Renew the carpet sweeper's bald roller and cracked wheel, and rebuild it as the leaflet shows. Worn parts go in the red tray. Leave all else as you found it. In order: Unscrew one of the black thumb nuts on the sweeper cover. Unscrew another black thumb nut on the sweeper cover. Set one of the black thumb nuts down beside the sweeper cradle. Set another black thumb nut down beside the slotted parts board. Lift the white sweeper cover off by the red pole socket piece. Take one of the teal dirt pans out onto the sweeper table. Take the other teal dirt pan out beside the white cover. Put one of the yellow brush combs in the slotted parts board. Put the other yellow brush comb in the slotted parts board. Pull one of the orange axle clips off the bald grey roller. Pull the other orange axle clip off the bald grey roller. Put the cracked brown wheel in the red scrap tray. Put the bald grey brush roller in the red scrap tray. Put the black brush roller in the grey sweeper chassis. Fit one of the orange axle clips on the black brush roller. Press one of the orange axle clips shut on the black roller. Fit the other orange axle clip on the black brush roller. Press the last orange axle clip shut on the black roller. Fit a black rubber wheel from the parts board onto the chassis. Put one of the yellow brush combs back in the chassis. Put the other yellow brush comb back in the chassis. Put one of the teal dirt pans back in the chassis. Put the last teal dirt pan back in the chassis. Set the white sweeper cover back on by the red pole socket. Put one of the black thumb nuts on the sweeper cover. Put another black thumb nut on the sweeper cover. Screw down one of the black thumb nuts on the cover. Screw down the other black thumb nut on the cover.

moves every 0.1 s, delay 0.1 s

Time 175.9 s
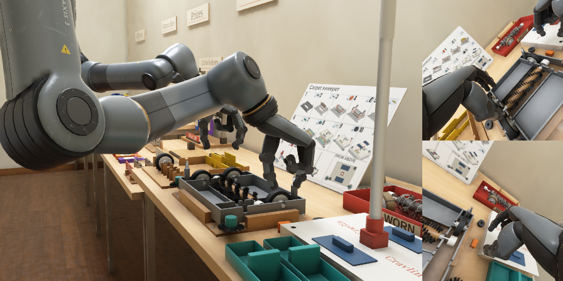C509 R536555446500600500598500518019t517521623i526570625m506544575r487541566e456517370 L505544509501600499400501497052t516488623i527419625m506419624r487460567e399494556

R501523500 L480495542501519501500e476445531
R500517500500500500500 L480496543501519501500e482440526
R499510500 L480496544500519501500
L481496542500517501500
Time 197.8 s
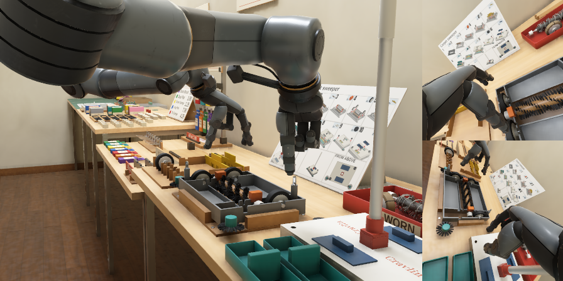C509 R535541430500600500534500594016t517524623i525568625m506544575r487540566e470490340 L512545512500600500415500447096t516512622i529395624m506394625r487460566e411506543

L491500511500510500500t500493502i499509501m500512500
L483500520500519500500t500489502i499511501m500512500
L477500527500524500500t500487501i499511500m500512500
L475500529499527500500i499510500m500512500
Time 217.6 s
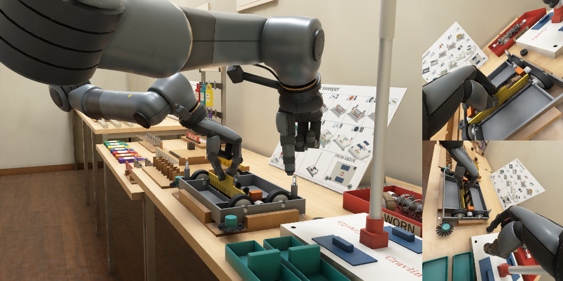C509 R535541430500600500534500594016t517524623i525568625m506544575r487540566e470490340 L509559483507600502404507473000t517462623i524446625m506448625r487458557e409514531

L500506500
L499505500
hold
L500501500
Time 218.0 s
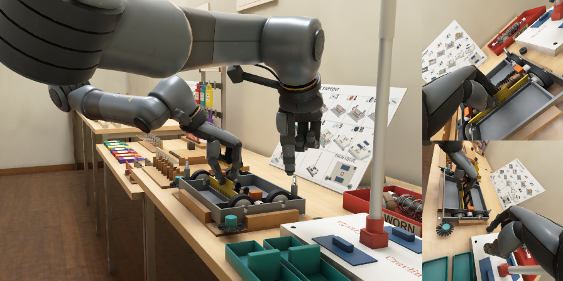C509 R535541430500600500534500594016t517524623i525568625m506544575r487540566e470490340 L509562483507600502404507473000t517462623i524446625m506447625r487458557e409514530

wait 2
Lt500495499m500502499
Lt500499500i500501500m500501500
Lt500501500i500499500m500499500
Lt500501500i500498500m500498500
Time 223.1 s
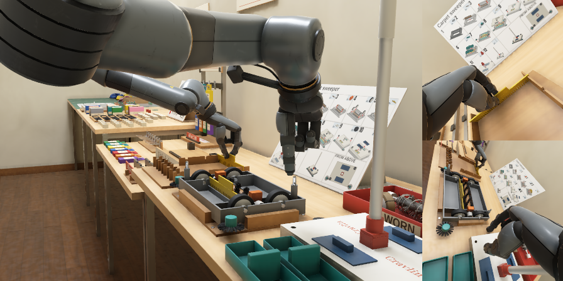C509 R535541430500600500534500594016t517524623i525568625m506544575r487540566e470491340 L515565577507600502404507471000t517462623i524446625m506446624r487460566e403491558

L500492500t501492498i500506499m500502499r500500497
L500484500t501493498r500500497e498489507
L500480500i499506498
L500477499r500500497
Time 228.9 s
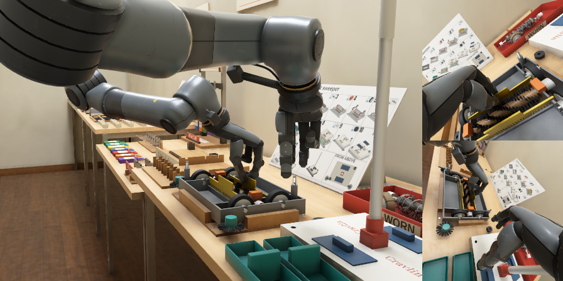C509 R535541430500600500534500594094t517490622i529604624m506597625r487540566e470491340 L522562489507600502407507464000t517462623i524446625m506446624r487458556e420513530

hold
hold
hold
R500501495500496500500t500510502i500498501m500497500 Lt501495499i500503499r500499500
R500503490499492500500t500516502i499492501m500492500 L500501500500499500500t500498500i500501500m500501500r500499500
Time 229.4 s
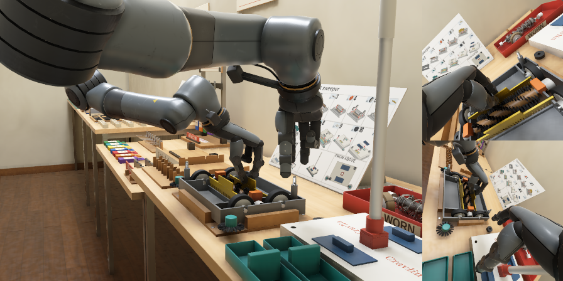C509 R535541430500600500533500594096t517488622i529606624m506607625r487540566e470490339 L522562489507600502407507464000t517462623i524446625m506446624r487458556e420513530

R500504486499489501500t500518502i499489501m500488500 Lt500501500i500499500m500499500r500501500
R500505483500486501500t500514500i499488500m500488500 L500501500500500500500t500501500i500499500m500498500r500501500
R500505482500485500500t500512500i499489500m500488500 Lt500502500i500498500m500498500
R499505482500485500500t499513500i499488500m500488500 L500499500t500503500i500497500m500497500
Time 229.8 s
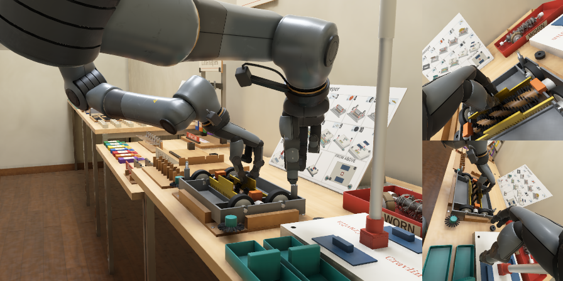C509 R535543423500600500516500599069t517507624i528593625m506594625r487540566e471485337 L522562489507600502407507463002t516463624i524445625m506444624r487458556e420513530

R499504482500486500500t499514500i499488500m500488500 L500495500t500507500i501493500m500494500r500500502
R499504482500486500500t500512500i499489500m500488500 L500489501t500509499i501492499m500494500r500501505
R499505482500486501500t500509500i499488500m500488500 L500480501t500505500i501494500r500502506
R500505483500485501500t500501500i499488500m500488500 L498474503500501500500t500501500r500502506
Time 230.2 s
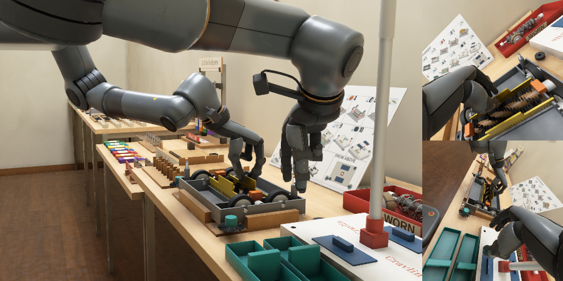C509 R535544416500600500497500600043t517521624i527580625m506581625r487540566e472483336 L522560489507600501407507463013t516468624i525439625m506439624r487459558e420513530

R500506484500485500500t500501500i499495500m500495500 L491474516500507501500r500500505
R499507485500486500500t500502500i500495500m500495500 L482477530500514501500r500500504e478481538
R498508488499486500500i500498500m500499500 L476484540500518501500i500501499e470472546
R499510490499486500500t501507499i500496499m500496499r500500498 L474490544500519502500e465465546
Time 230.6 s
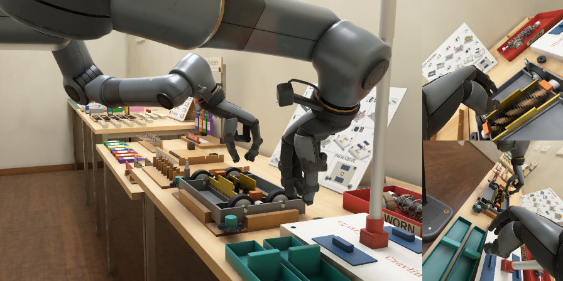C509 R535548408500600500473500596028t517525624i526569625m506570625r487540566e474482337 L517548497507600501403507476016t516470624i525436625m506437624r487460566e412505544

R500513491500491500500t500501500i500499500m500499500r500500501 L474493545500520502500e465457544
R500516491m500498500r500500501 L474493544501521502500
R500518492 L473493543501521502500
R499517495 L473493543500520503500
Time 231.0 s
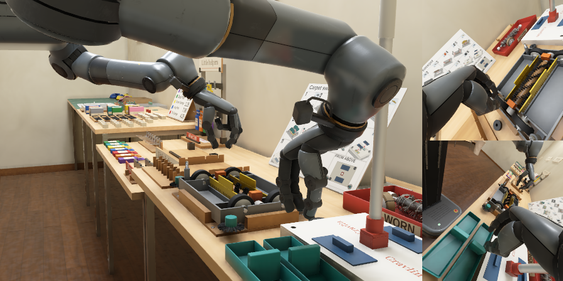C509 R535554405500600500462500593024t517527624i525567625m506568624r487540567e475484338 L505545517504600500400504507016t516470624i525437624m506437624r487460566e397484562

R499514499 L473494544500520503500
R500510500499500500500 L475493543500520502500
R501506500 L478495538500517502500
L484496530500512502500
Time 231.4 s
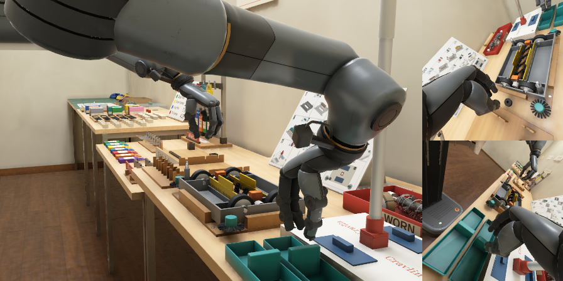C509 R534559404500600500462500593024t517527624i525568625m506567624r487540567e475486339 L493541535501600500407501536016t516470624i525437624m506437624r487460566e391456569

R500501500 L491497517500507502500
hold
L499500500
R500500500
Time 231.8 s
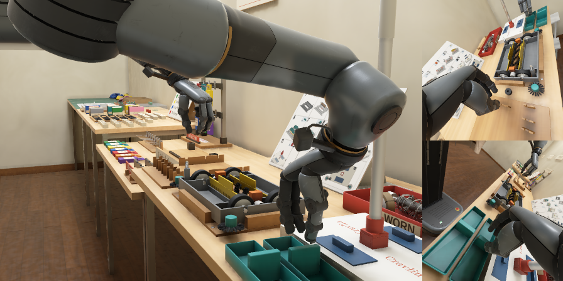C509 R535560404500600500462500593024t517527624i525568625m506567624r487540567e475486339 L490540541500600500410500544016t516469624i525437624m506437624r487460566e392450570

hold
hold
R501507498500503500500
R502513497500505500500
R501515498
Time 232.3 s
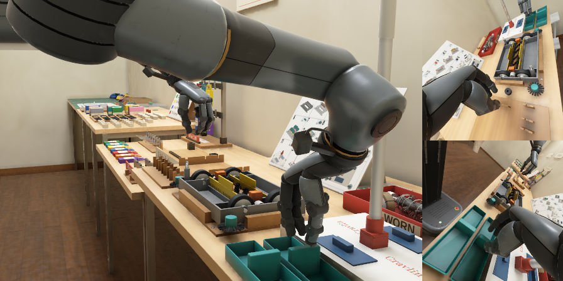C509 R535563403500600500466500594024t517527624i525568625m506567624r487540567e474487340 L490540541500600500410500544016t516470624i525437624m506437624r487460566e392451570

R501513500t500503500i500496500m500497500
R501510500t500505500i499494500m500495500
R500506500t500505500
R500504500500501500500t500505500i499494500m500495500
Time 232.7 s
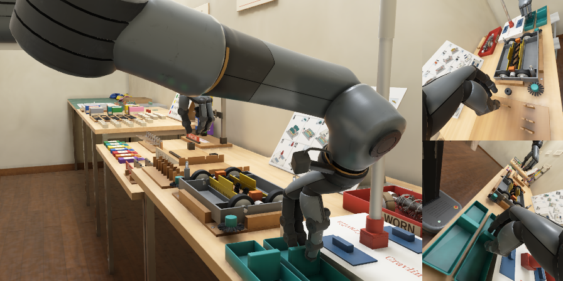C509 R535567403500600500466500594017t517530624i525563625m506564625r487540567e475489341 L490540541500600500410500544016t516469624i525437624m506437624r487460566e392451570

Rt500505500i499494500m500495500
Rt500505500i499494500m500495500
R500500500t500500499i500498499m500495500
Rt500504499i500496499m500499500
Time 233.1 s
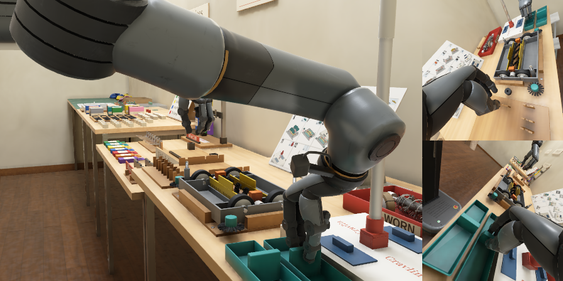C509 R535568403500600500467500594009t517533624i525559626m506559625r487540567e474489342 L490540541500600500410500544016t516469624i525437624m506437624r487460566e392451570

Rt501513496i499493498m500496498r500500498
Rt502521493i499490497m500493496r500500497
Rt503523491i499488495m500491495
R499499500t503522492r500500497
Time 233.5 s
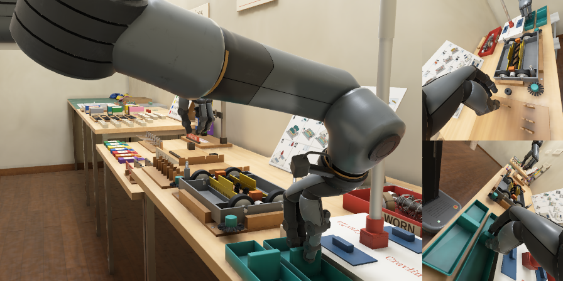C509 R535568403500600500467500594007t516534623i524557625m506558624r487540565e474489342 L490540541500600500410500544016t516469624i525437624m506437624r487460566e392451570

R499492500i499488495r500500497
R500483500m500491496
R500475500r500500497
R500468500
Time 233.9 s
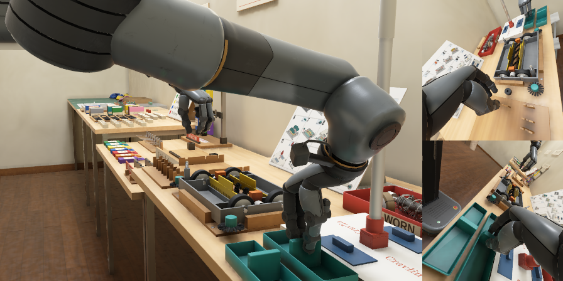C509 R535561403500600500467500595006t516535623i524557625m506558624r487540561e474487339 L490540541499600500410500544016t516470624i525437624m506437624r487460566e392451570

R500459500
R499454503r500501497
R496461518
R492475534
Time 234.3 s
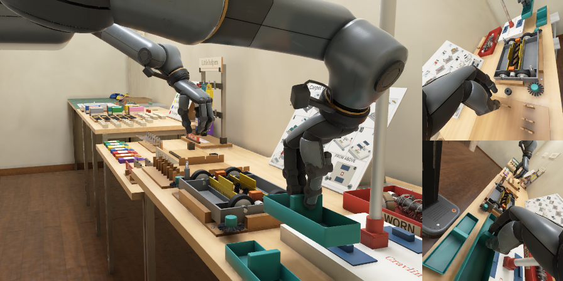C509 R535545404500600499467501595006t516534623i524557625m506558624r487541558e474481336 L490540541499600500410500544016t516469624i525437624m506437624r487460566e392451570

R490488545
R489496550r500502499
R488499551
R489500550
